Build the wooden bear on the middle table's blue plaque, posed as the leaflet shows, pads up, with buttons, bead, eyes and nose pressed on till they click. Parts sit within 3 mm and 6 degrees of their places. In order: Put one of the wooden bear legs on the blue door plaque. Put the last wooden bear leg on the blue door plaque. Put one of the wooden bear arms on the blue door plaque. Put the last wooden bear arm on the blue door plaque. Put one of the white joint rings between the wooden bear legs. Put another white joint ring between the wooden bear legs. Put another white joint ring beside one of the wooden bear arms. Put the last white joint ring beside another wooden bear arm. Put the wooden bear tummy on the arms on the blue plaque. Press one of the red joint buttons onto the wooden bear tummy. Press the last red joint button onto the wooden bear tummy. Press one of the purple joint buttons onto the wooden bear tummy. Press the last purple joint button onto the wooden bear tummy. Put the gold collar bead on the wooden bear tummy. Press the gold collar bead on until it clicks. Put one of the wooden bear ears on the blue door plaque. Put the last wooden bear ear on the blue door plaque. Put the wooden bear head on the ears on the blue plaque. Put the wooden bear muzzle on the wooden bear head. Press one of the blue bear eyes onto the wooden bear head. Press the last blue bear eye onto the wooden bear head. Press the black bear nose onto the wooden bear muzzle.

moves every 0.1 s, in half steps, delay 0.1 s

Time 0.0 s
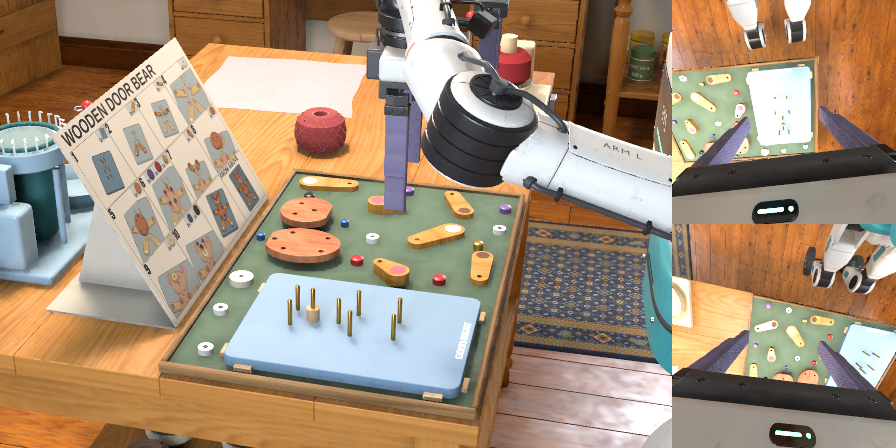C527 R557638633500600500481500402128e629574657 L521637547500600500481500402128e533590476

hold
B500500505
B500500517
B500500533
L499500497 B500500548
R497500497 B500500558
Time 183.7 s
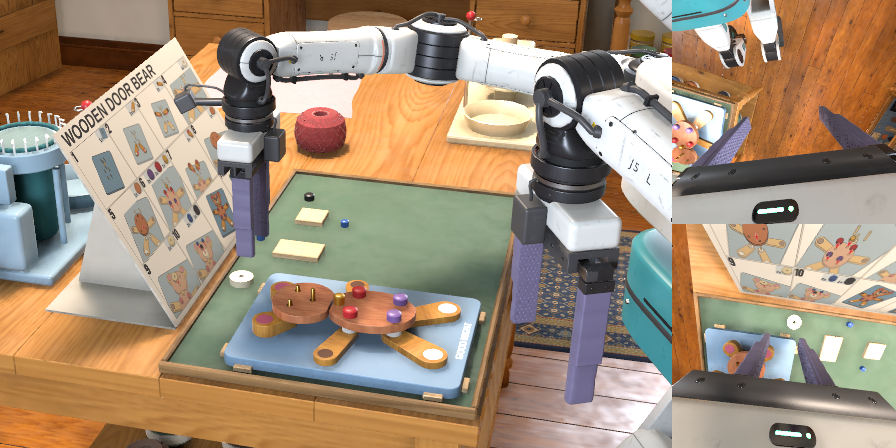C527 R472678584500600500525500597052e537620622 L552645466500600500521500402128e591598405

R488548512502500501500
R497528503
R500512500
hold
hold
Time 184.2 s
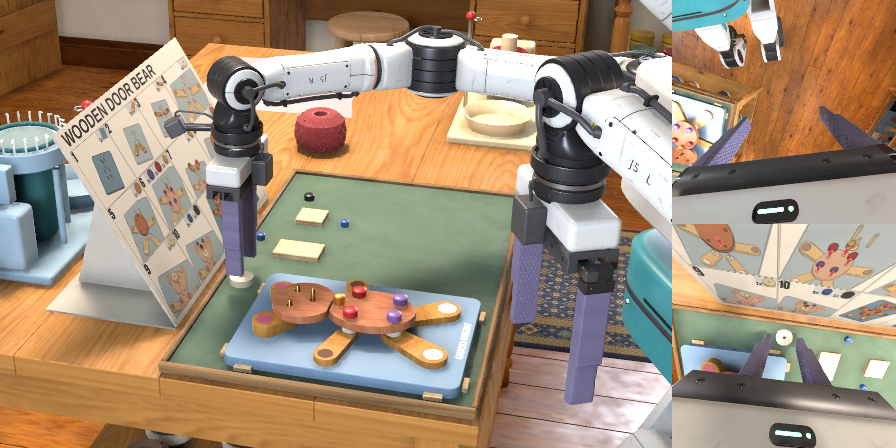C527 R469688588500600500525500597046e536624621 L552645466500600500521500402128e591598405

hold
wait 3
R500506500
R498514499
R497522501
R500526500
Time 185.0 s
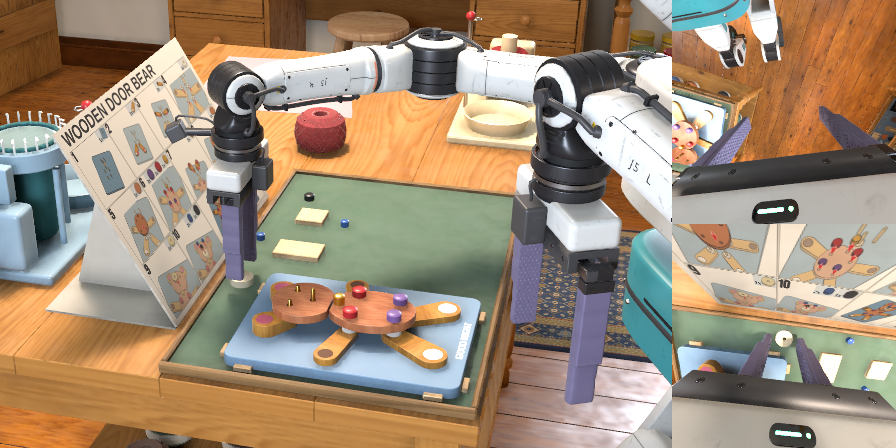C527 R468691589500600500525500597046e536625621 L552645466500600500521500402128e591598405

R500522500
R500516500
hold
R500502500
R500500500500500500460
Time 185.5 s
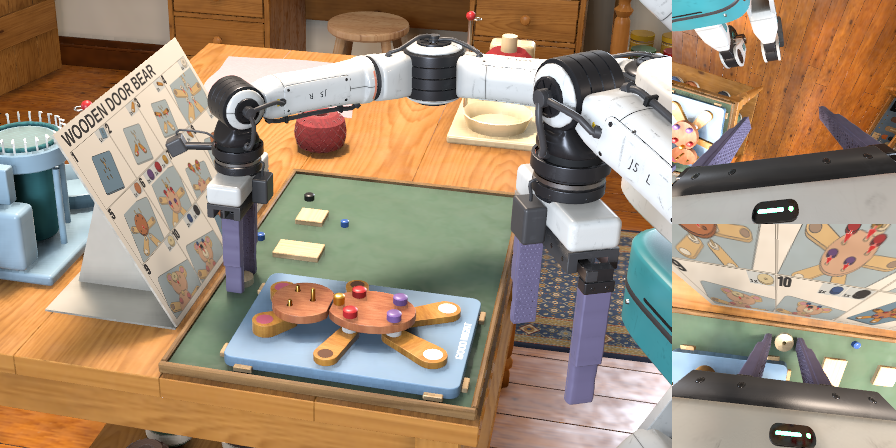C527 R469695589500600501525500597046e536627621 L552645466500600500521500402128e591598405

R500500500500500500460
R500500500500500500460
hold
R500500500500500500467
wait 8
R500486500
R500468500
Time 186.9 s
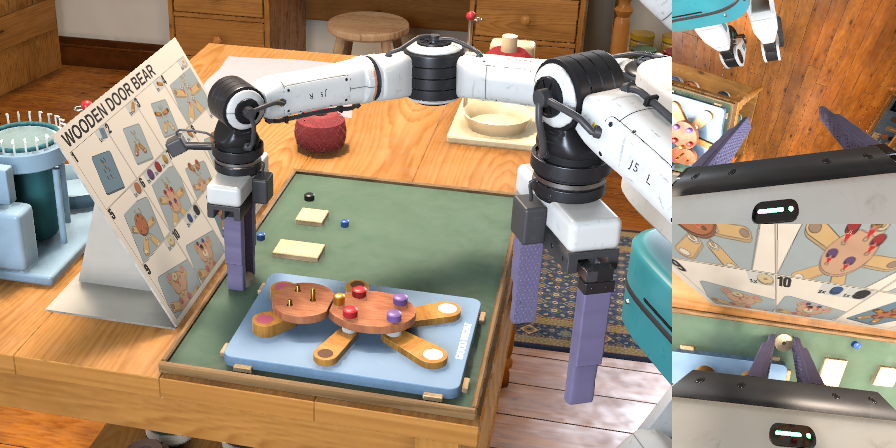C527 R469695589500600501525500597032e536627621 L552645466500600500521500402128e591598405

R501440498500496500500
R506422492500490500500
R523420473500486500500
R541432453500484500500e504468506
R556460435501482498500e503480503
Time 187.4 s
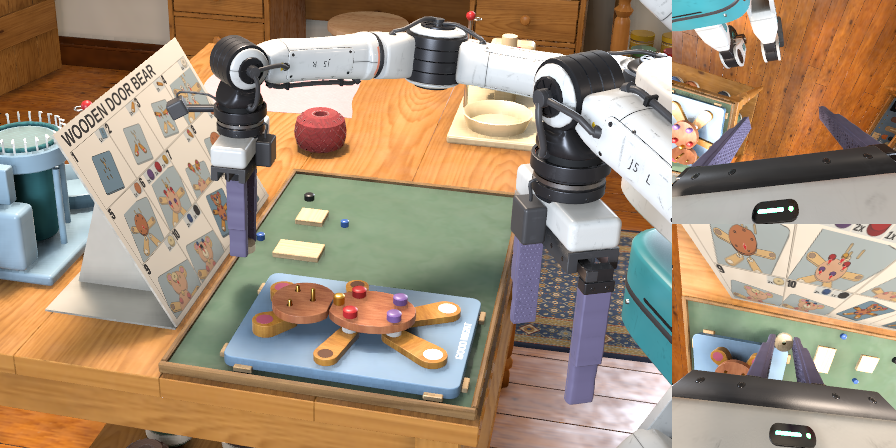C527 R472676584499600500517500599032e537619622 L552645466500600500521500402128e591598405

R563486423499480497500e502492501
R567500419499480497500
R567500420499482497500
R557504431500484500500
R544512445498488499500
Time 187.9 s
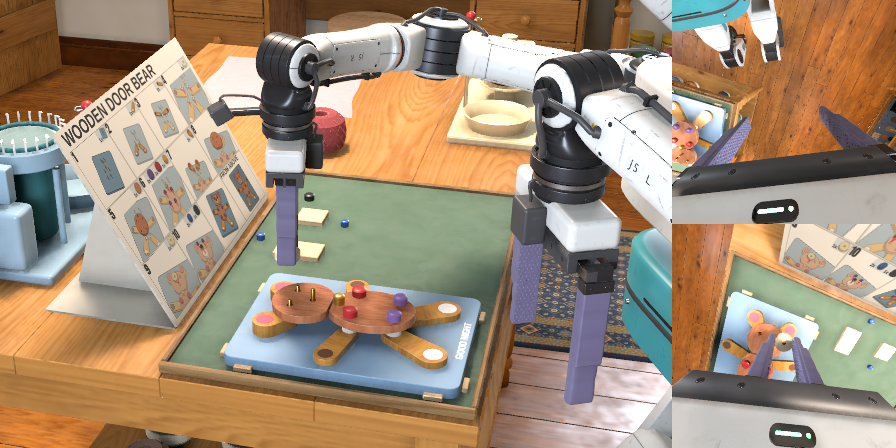C527 R489673564499600501499499600032e536618621 L552645466500600500521500402128e591598405

R526520466499492497500
R511524485
R504518495
hold
hold
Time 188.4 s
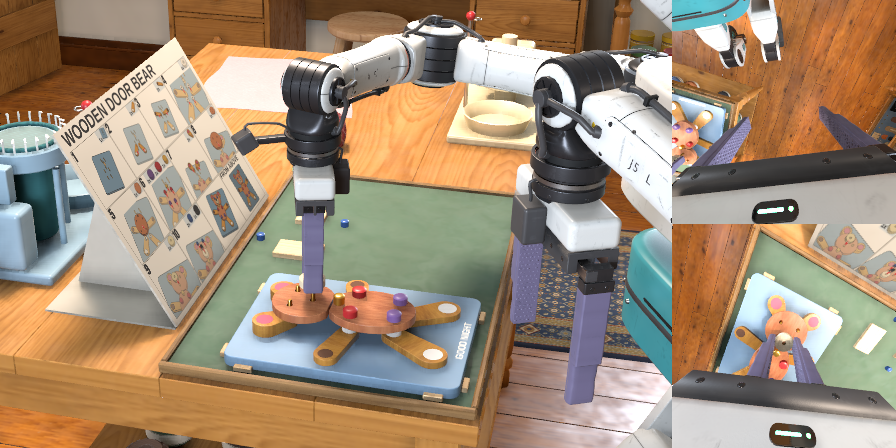C527 R494677557500600501494499600032e535620619 L552645466500600500521500402128e591598405

hold
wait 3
R499504502
R499508502
R499508502
R500508500
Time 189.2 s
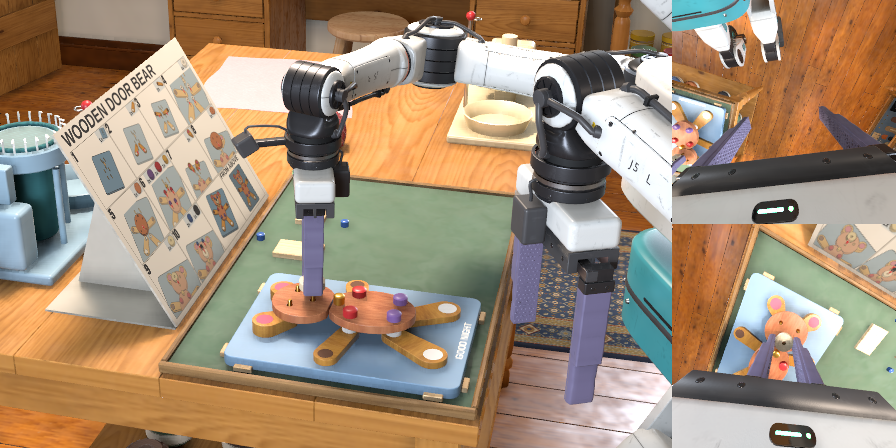C527 R494678557500600500494500600032e535620619 L552645466500600500521500402128e591598405

R500508500
R500508500
R500506500
hold
hold
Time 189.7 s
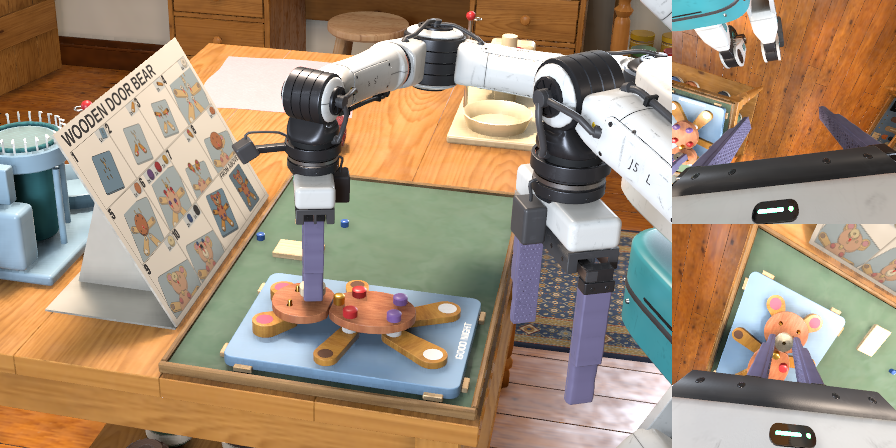C527 R494680557500600500494499600032e535621620 L552645466500600500521500402128e591598405

R500508500
R500514500
R498514499
R500512500
hold
hold
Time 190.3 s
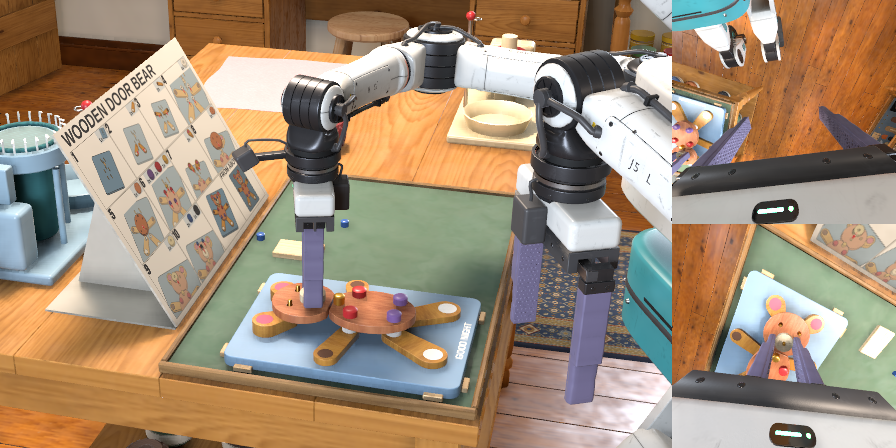C527 R494683557500600500494500600032e535622620 L552645466500600500521500402128e591598405

R499502502500498500510
R499502502500498500507
R500502500500500500500
hold
R500498500
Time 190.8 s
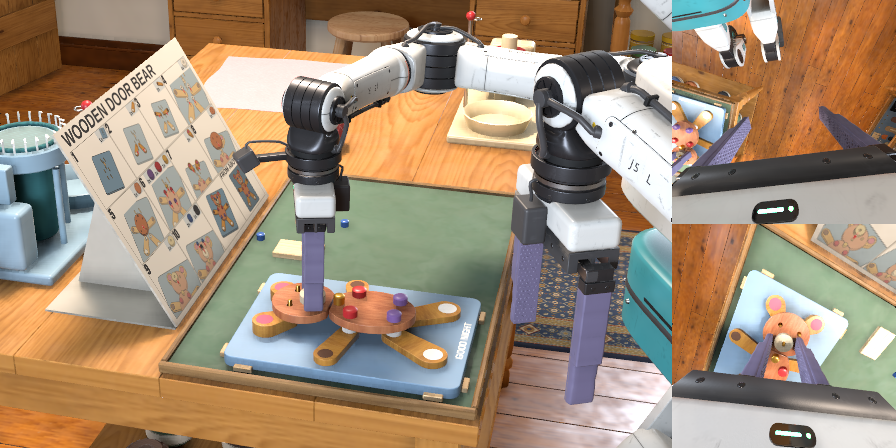C527 R494683557499600500493500600039e536622620 L552645466500600500521500402128e591598405

R500486500
R499472502
R501464512
R504462526
R507476552500498500500
